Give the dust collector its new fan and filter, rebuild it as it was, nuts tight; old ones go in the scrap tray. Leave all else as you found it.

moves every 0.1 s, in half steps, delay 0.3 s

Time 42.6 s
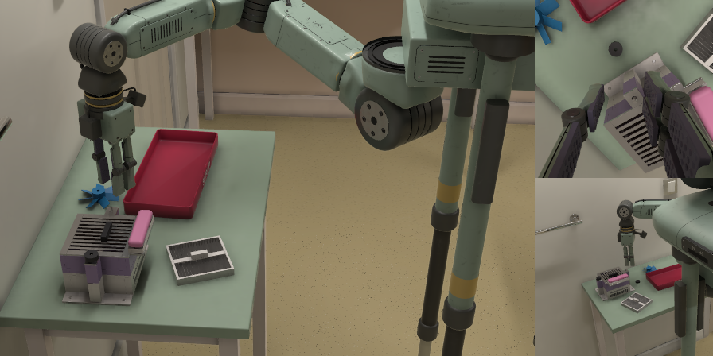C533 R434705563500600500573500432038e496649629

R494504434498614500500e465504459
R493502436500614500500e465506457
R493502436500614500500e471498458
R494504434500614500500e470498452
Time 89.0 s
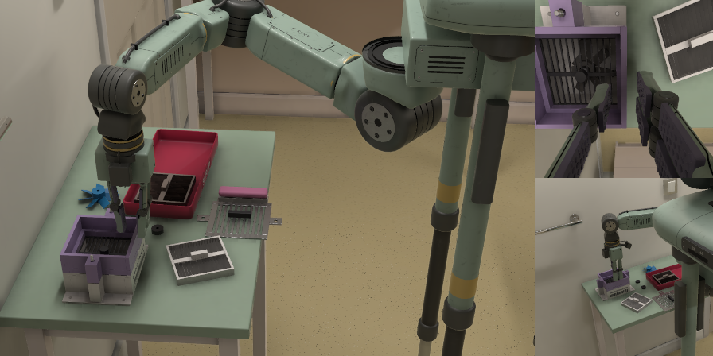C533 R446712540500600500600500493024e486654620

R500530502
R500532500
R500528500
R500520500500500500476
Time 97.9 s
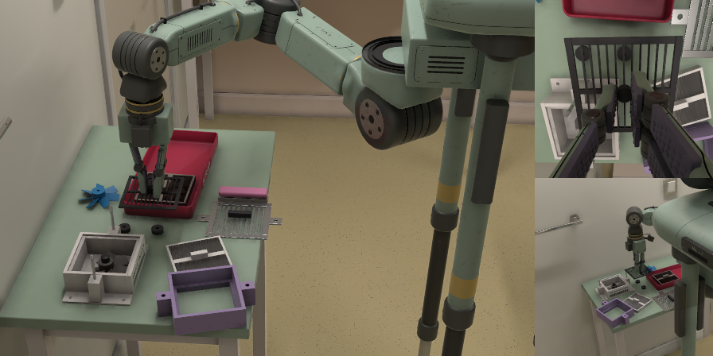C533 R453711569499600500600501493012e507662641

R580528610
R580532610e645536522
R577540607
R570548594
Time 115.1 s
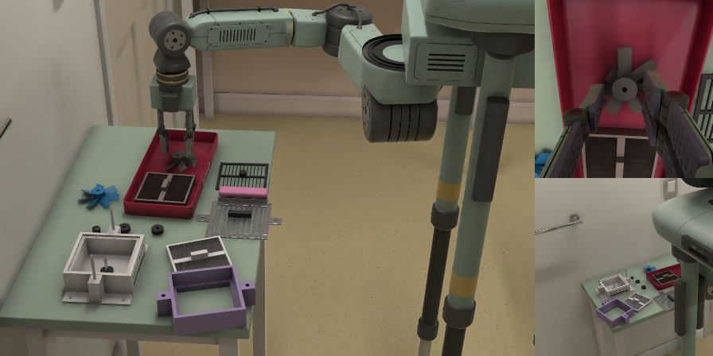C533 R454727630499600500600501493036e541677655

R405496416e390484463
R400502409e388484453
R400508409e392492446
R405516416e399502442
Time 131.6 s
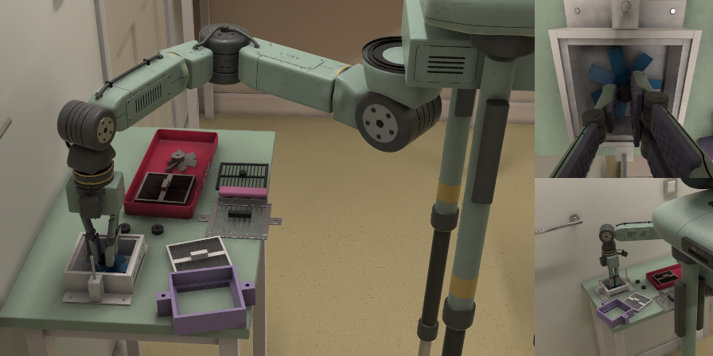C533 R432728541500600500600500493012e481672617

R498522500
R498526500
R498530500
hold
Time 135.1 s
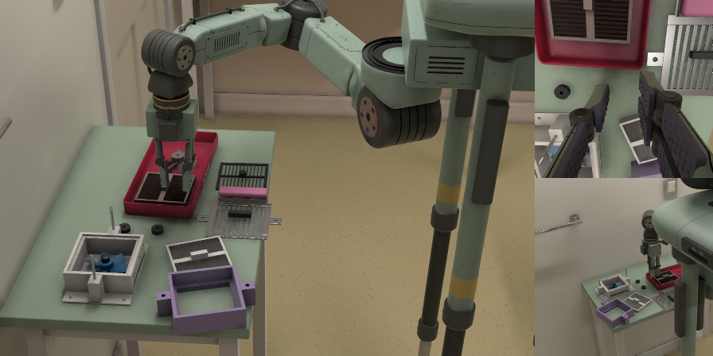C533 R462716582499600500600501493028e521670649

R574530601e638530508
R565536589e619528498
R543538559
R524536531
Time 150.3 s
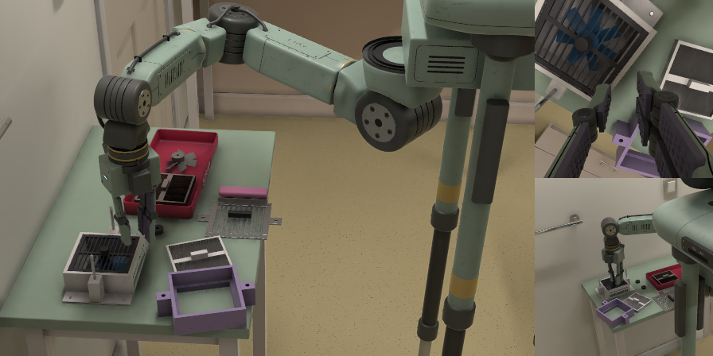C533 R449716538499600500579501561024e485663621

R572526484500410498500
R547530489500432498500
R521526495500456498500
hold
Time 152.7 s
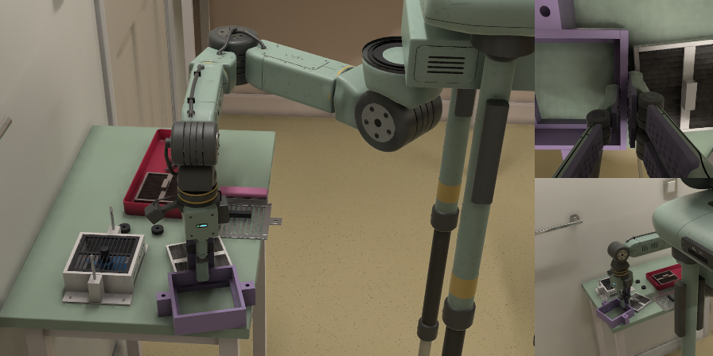C533 R474731532500600500481500598006e485675622

R484412504500588500500e502446500
R469414508498610500500e509434502
R449422512498614500500e511438502
R434442518500614498500e510448500
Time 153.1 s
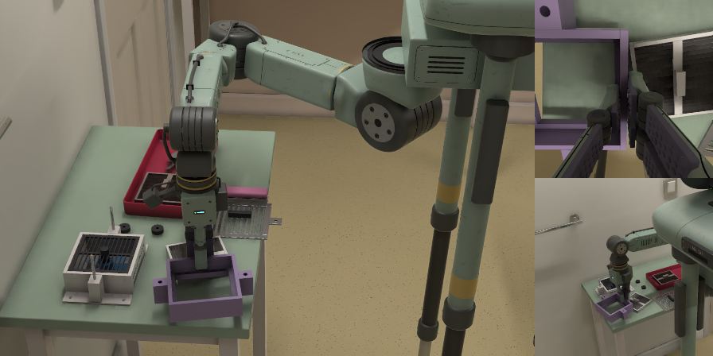C533 R474723533499600500493500600006e485671622

R421454521500614498500e510452498
R415470523500614500500e507460496
R419482522499606502500e504468493
R434500516501590504500e501480494
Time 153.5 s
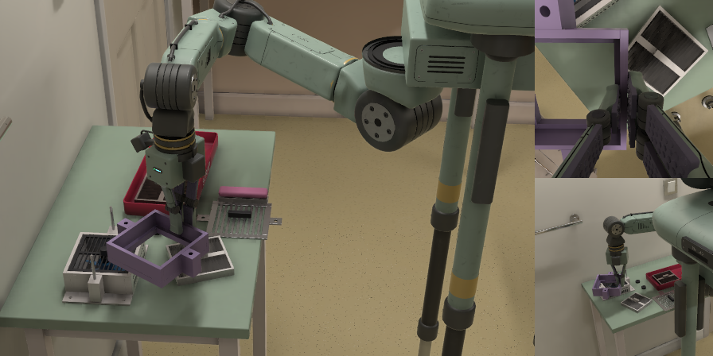C533 R464707535500600500566500575006e486658622

R455516511500568502500e499494496
R481520505500536502500e500502502
R492514502499514502500
R500506500
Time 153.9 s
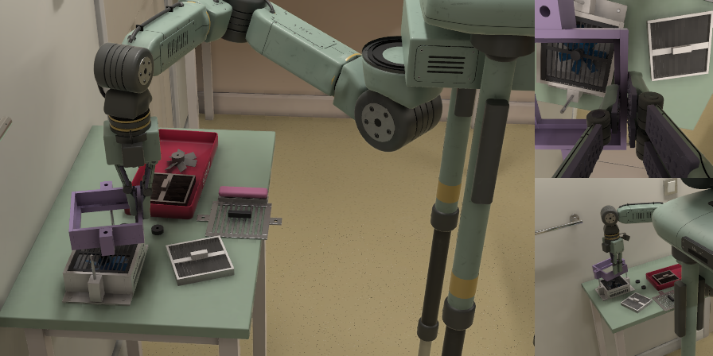C533 R448703539501600500600499509006e487651620

hold
hold
hold
R502502500
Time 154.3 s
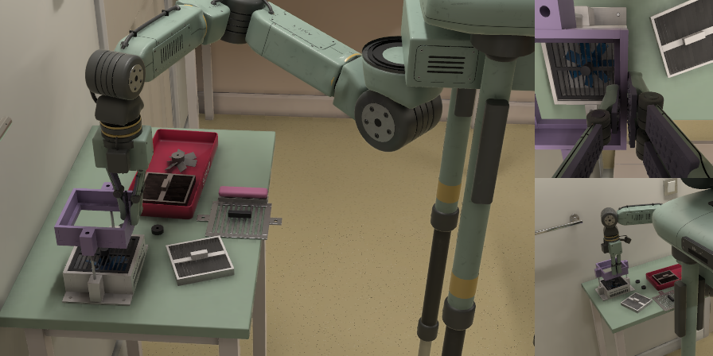C533 R445706540500600500600500492006e487652620

R502506501
R500510502
R500510500
R500510500
R500510500
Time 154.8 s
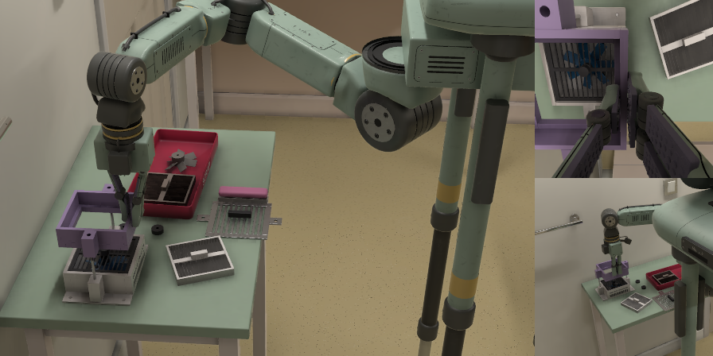C533 R446708540500600500600500493006e487653621

hold
hold
hold
R500508500
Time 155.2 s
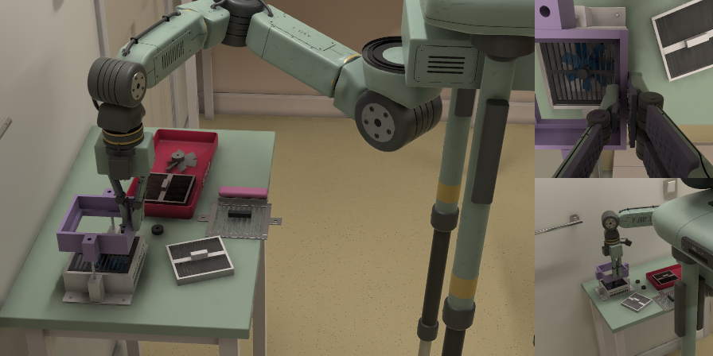C533 R446709540500600500600500493006e487654621

R500518500
R500528500
R500538500
R500536500e498510500
R500530500
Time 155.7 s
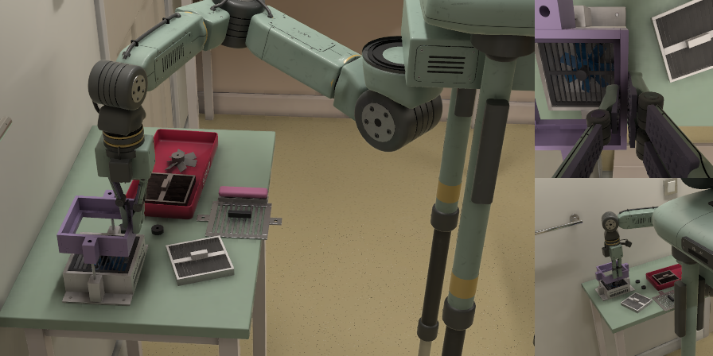C533 R446711540499600500600501493006e487654621

R500520500
R500514500
hold
hold
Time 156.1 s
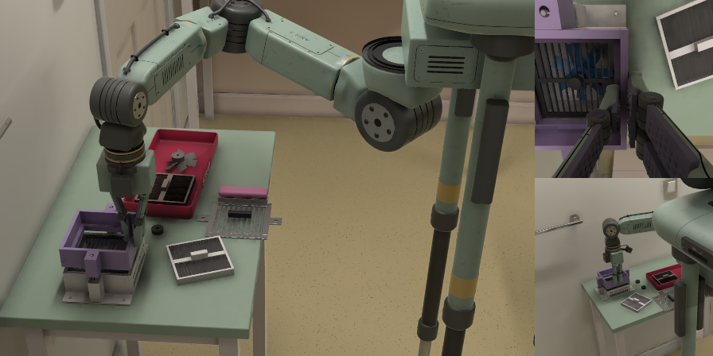C533 R446718540500600500600500493006e486657621

hold
R500500500500500500511
hold
hold
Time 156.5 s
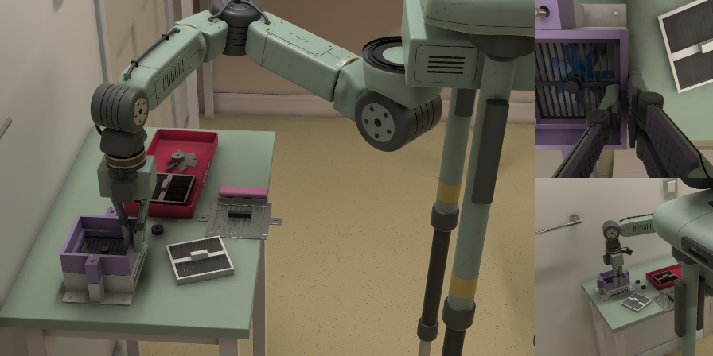C533 R446720540500600500600500493006e486659621

hold
hold
R500498500
R500492500
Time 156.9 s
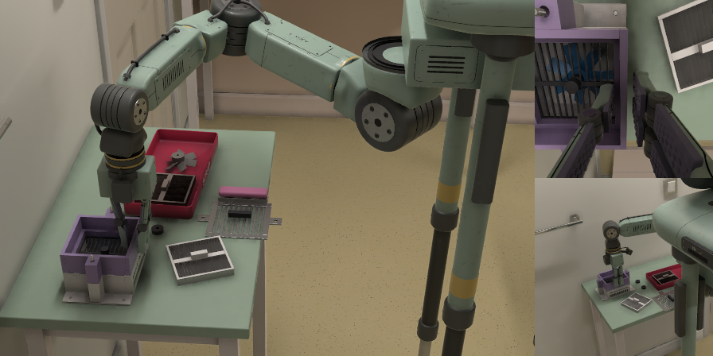C533 R446720540500600500600500493017e486659621

R500472500
R502454501500504500500
R518454506500524500500
R538474513500550500511e525468519
R565504521500578500500e539468534
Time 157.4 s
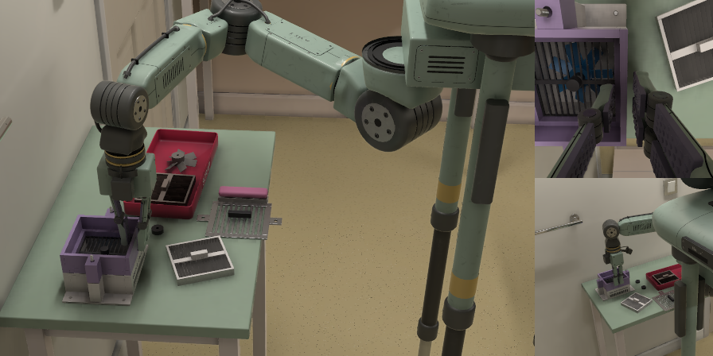C533 R446718540500600500600500493017e486658621

R587530528500600500500e547478542
R594550531500610500500e550484543
R585558529500608498500e544488537
R561556520500588498500e528494524
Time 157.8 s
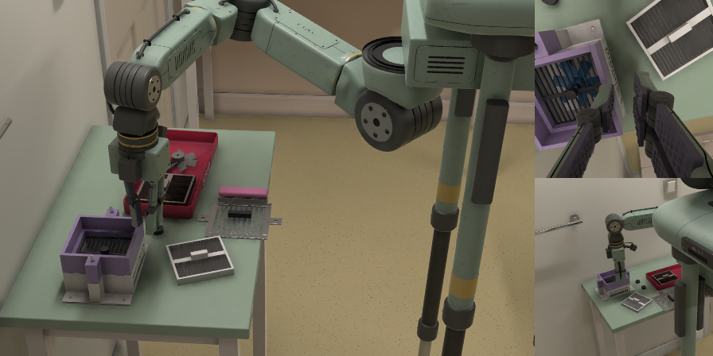C533 R453712542499600500592501461021e491652625

R533544510500560498500e513500513
R513526503500530498500e503504503
hold
R500500500500502500500
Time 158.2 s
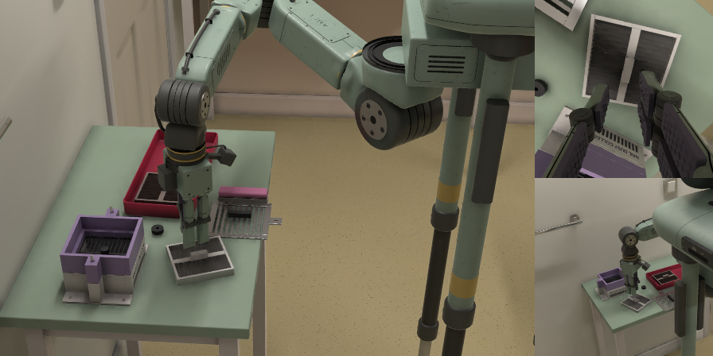C533 R470723548499600500544501410028e500649632

hold
hold
R500510498
R500520498500502500500
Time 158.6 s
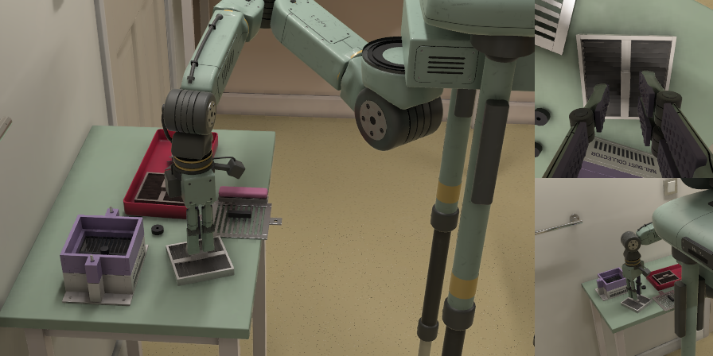C533 R472726549500600500531500405028e500649633

R500528498
R500524498500502500500
R500518500
R500512500500500500472
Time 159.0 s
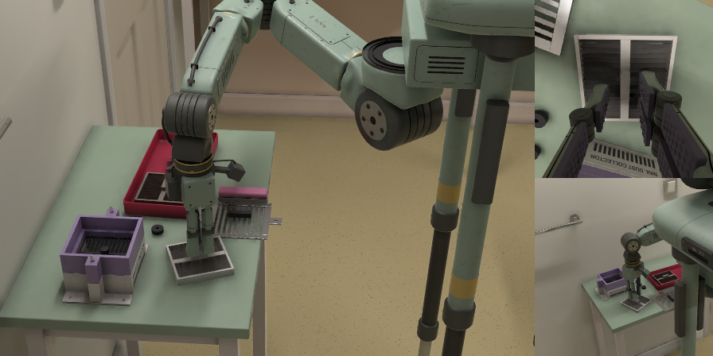C533 R471728548500600500530500405028e499650633

R500506500
hold
hold
hold
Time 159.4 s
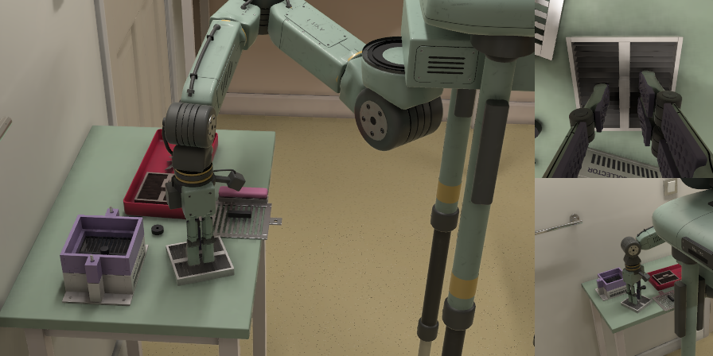C533 R471732548500600500530500404027e498653632

hold
hold
hold
hold
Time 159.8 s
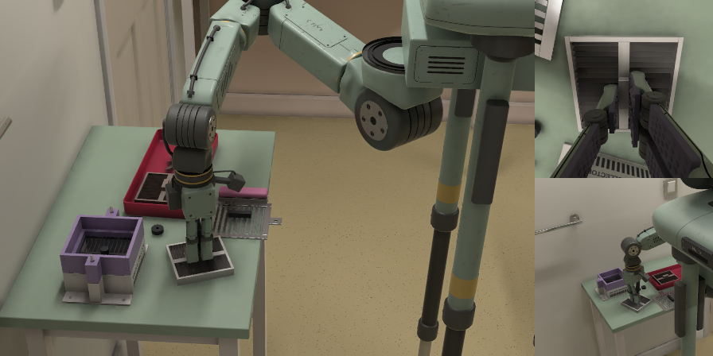C533 R471733548500600500530500405009e498653632

R500490500
R500476500500496500500
R496442499500476500500
R489412498500452500500e512470499
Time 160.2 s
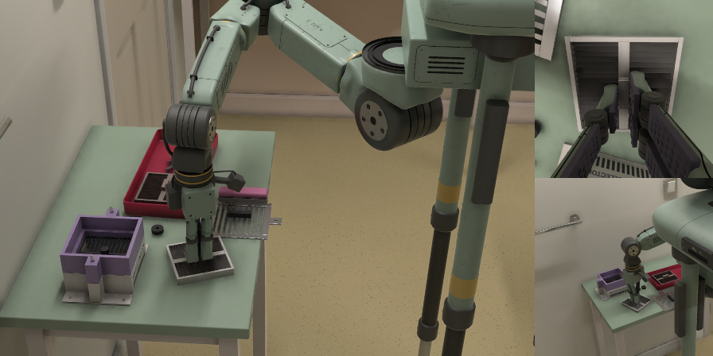C533 R471733548500600500530500405009e498653632

R468392493500434500500e502470491
R444396489500426500500e485480479
R409424483500422498500e458504463
R383456477502420500500e440516449
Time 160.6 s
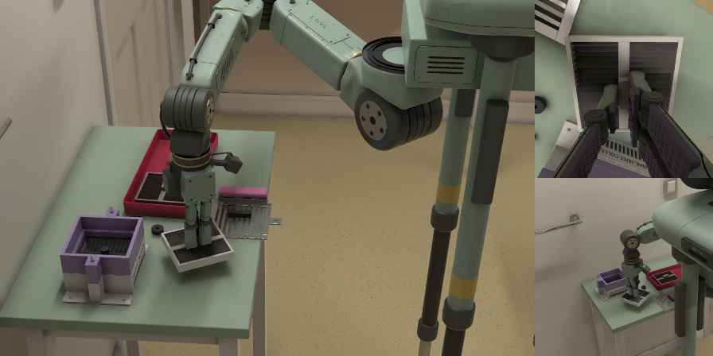C533 R470719548499600500550500414009e500648632

R368484474500420500500e433524438
R371500476500422502500
R399520481500434502500
R433532487501452504500
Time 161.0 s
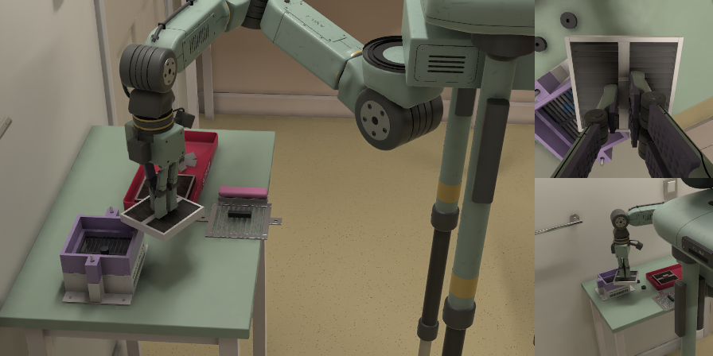C533 R454706545501600500584499446009e493649626

R468530493501474504500
R489518498
hold
R500504500
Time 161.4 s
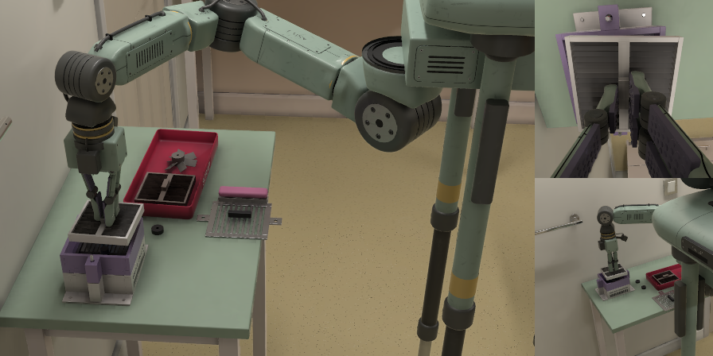C533 R433708541501600500599499489009e483655616

hold
hold
R500504500
R500506500
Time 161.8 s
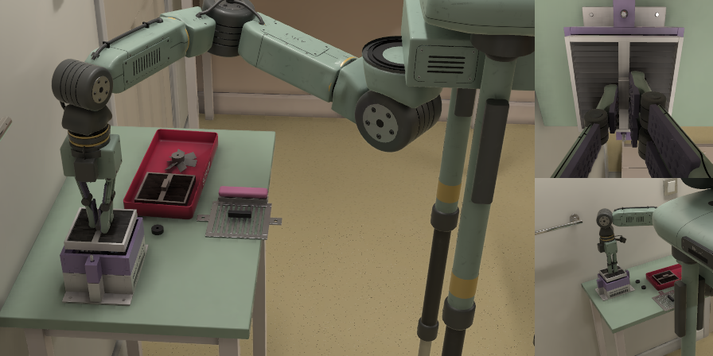C533 R432711541500600500600500493009e482657616

R500510498
R500510500
R500512500
R500512500e500500500
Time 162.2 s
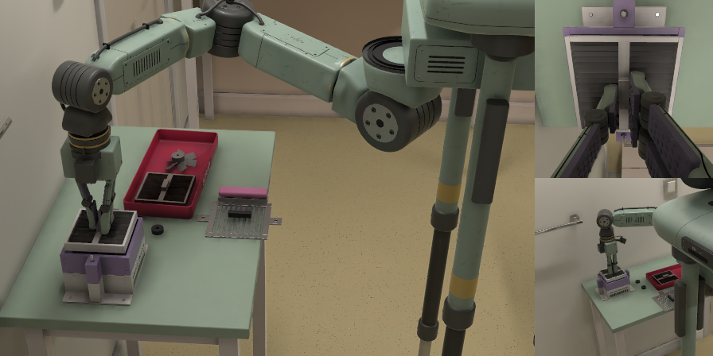C533 R432712541500600500600500493009e482657616

Re500498500
hold
hold
hold
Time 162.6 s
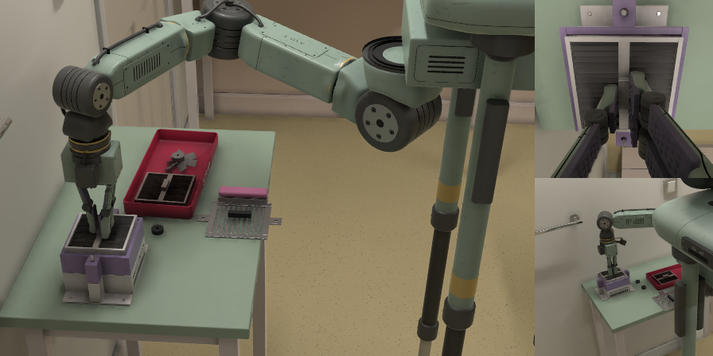C533 R432714541500600500600500493009e482658616

R500510500
R500516500
R498522500
R498522500
R500520500
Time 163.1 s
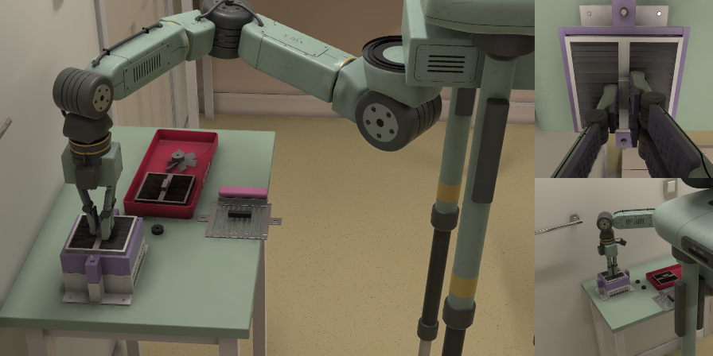C533 R432714541500600500600500493009e482658616

R500518500
R500514500
R500512500
hold
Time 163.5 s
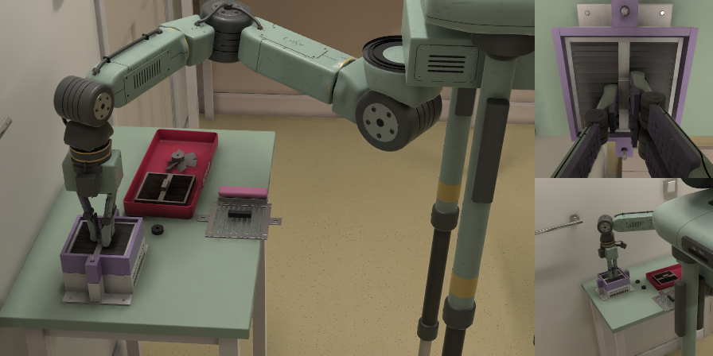C533 R432718541500600500600500493009e482660616

hold
R500506500
R500502500500498500512
hold
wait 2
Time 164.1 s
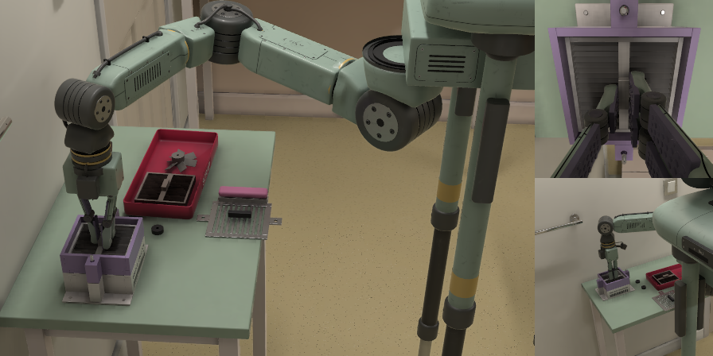C533 R432719541500600500600500493009e482661616

R500498500
R500496500
R500492500
R500476500e501482496
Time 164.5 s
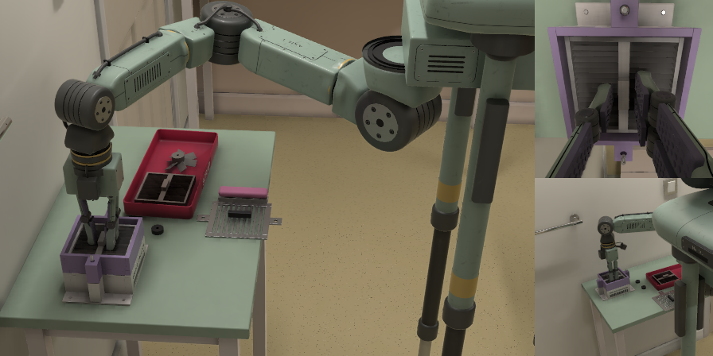C533 R432719541500600500600500494021e482661616

R502462501500498500500e503476497
R515458513500484500500e513478511
R533464527500468500507e524488529
R563486546500450498500e542500556
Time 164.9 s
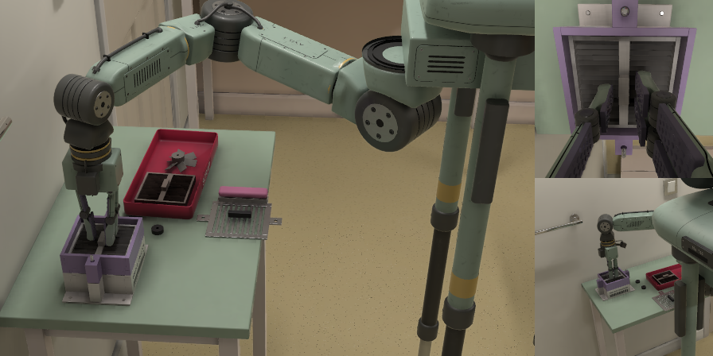C533 R432716541500600500600500494021e482659616

R585506562500436498500e559514574
R598520575500426500500e577526588
R603524578500424500500e584534584
R606526579500422498500e596538584
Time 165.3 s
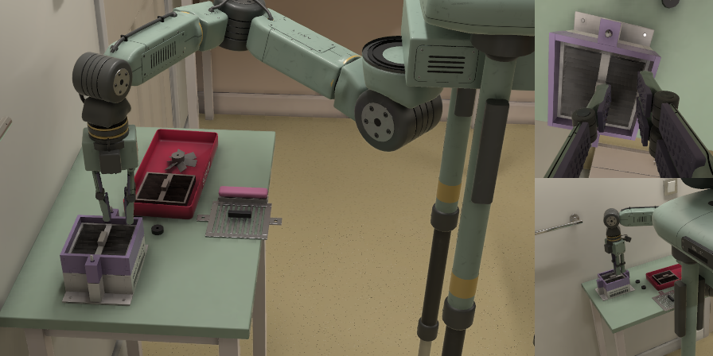C533 R441710547500600500598500520028e487656622

R608526579501422498500
R606526579501422498500
R605530577501420498500
R596538571501426498500e621550549
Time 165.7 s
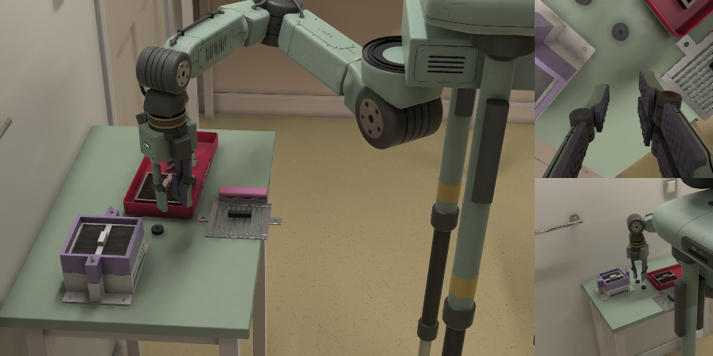C533 R462715563499600500573501568028e505663640

R583548560501434498500
R553548539501450498500
R525542519500466498500
R508526506500482498500
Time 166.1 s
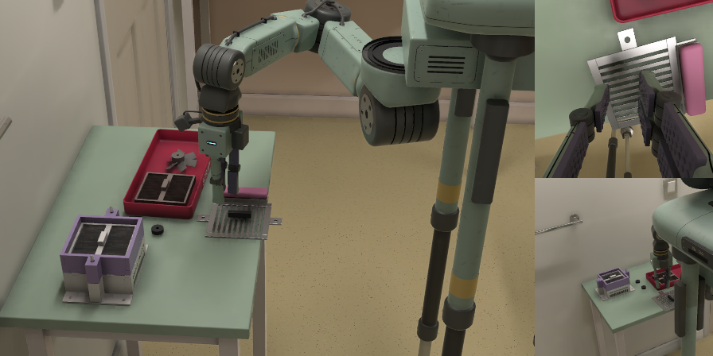C533 R483722579499600500528500596028e529673653

hold
R500500500
hold
R500502500
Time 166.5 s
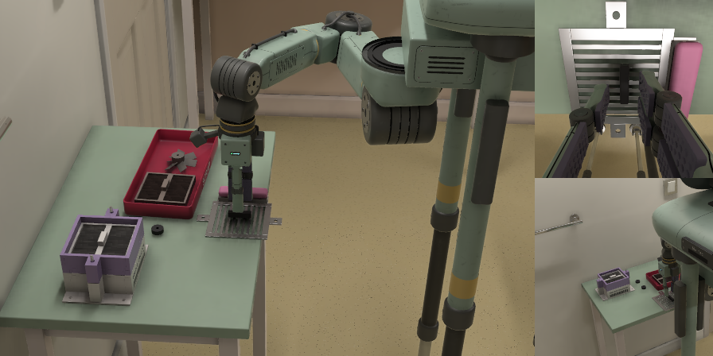C533 R488729582500600499507501600028e541681655

R502510500
R502518500
R502524501e506504499
R500524500
R500518500
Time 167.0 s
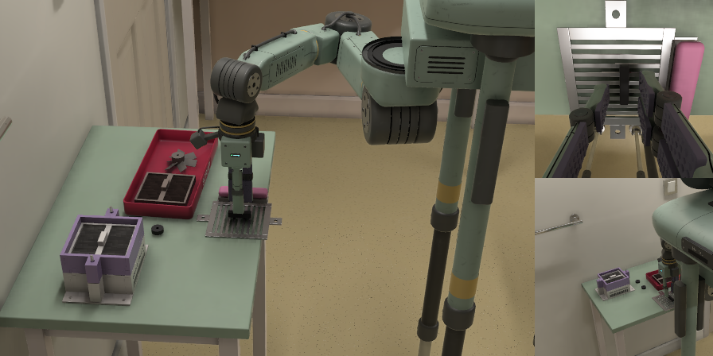C533 R488730582500600500507500600028e541681655

R500512500500500500472
R500506500
R500502500
hold
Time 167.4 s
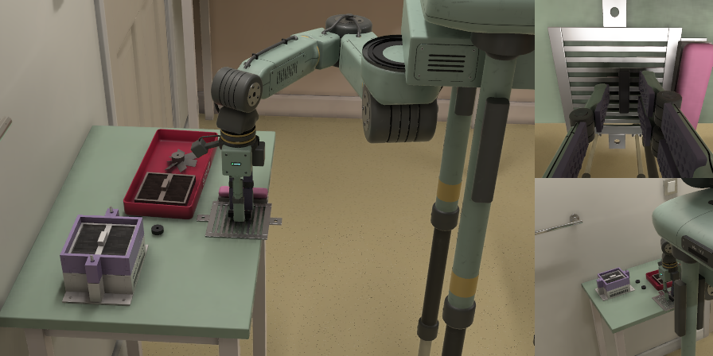C533 R489734582500600500507500600028e542682655

hold
hold
hold
hold
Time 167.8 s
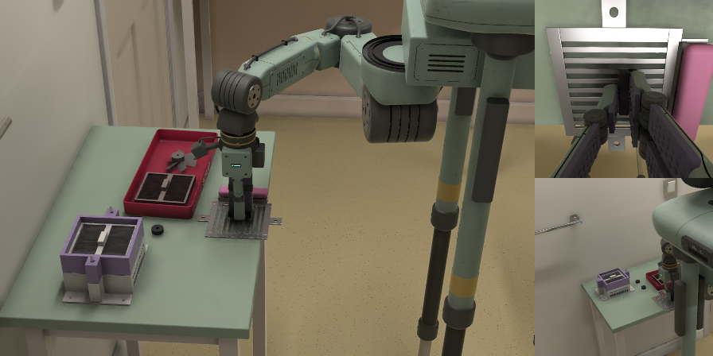C533 R488735582500600500507500600010e542683655

R500498500
R500490500
R498476499
R490448492500508500500
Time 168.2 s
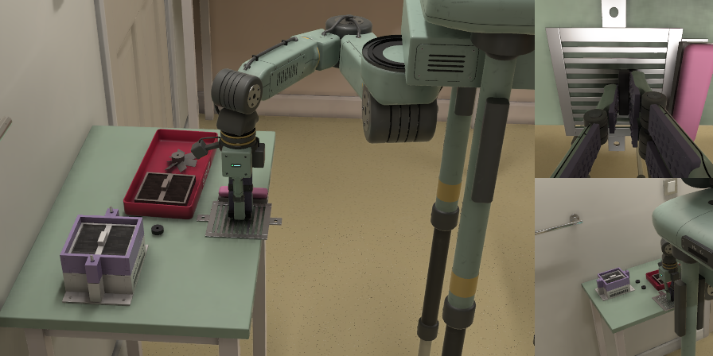C533 R488735582500600500507500600009e542683655

R475424481500520500500
R449420461500542500500
R424432442500562500500e389432467
R409448430500576500500e377432450
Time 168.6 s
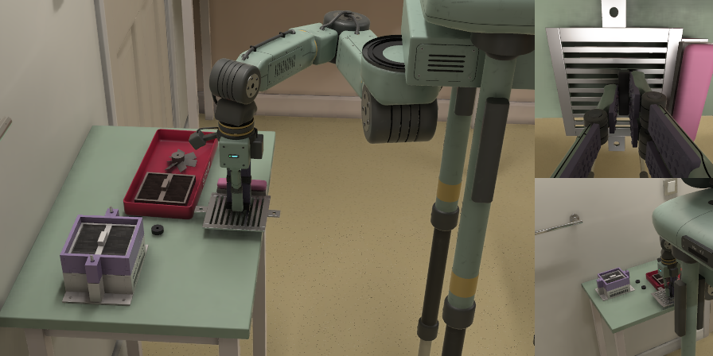C533 R487728581500600500511500599009e540680655

R402458425500580502500e383438440
R401464423500582502500e394446435
R401466423500584502500e402448427
R402464425500582502500e411456423
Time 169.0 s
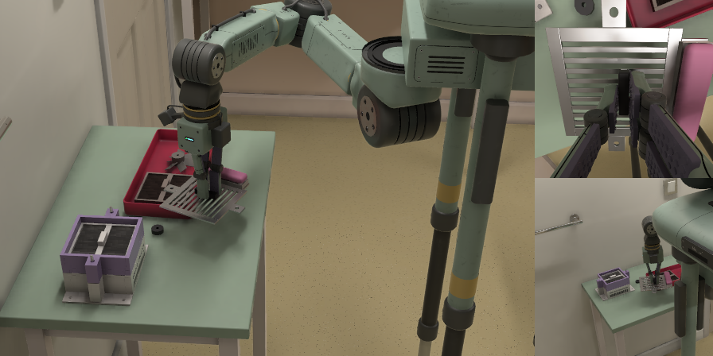C533 R472715570501600500553500585009e519668649

R402466425499582502500e420458418
R404474427499580502500e428464417
R409486431499576502500e440472422
R432510451500556502500
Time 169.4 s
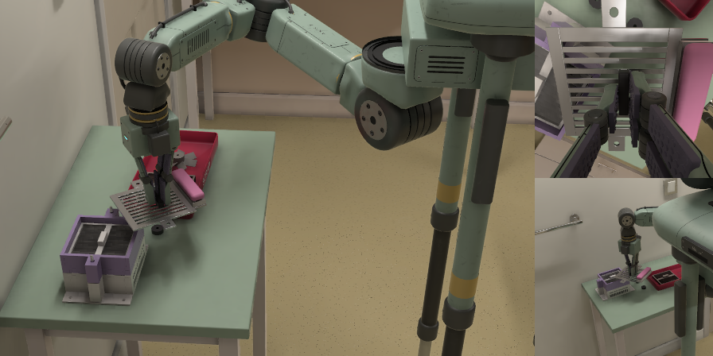C533 R452707554501600501591499542009e498657634

R458530473500534502500
R481532490
R494518499
R500508502500502500500
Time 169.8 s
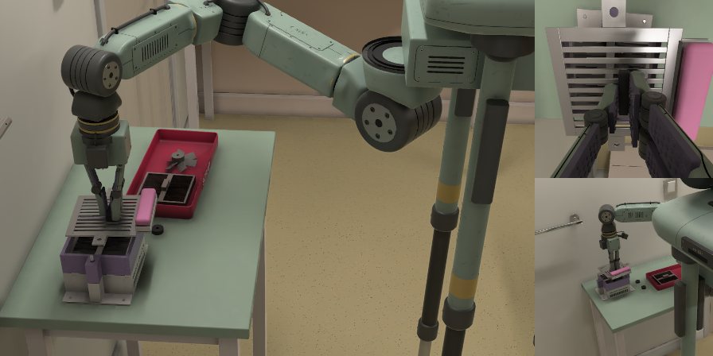C533 R436706541500600500600500497009e485652618

hold
R500500502500500500500
hold
R500500500
